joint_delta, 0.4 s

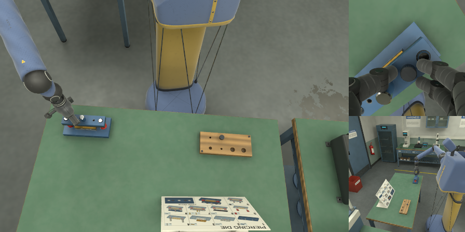R joints 73 91 -99 113 -66 -10 -104, 458 -660 136, -1 0 -100, -83 -56 0, 28, tips 0 -26 176, 15 24 178, -15 25 178. Torso joints 936. Base. Camera 1015 -320 1323, -39 13 -91, 15 99 7

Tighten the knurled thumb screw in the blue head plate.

R500500500500500500501486t500508500i500496499m500492500 B500500500
